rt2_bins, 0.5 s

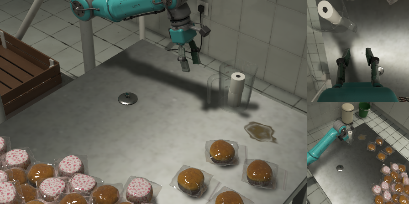R 1052 47 161, 31 2 -95, 1 -100 -2, 44. Camera 1850 -1048 1093, -51 59 -63, 75 66 0

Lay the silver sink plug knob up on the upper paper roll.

0 58 77 96 126 131 113 138
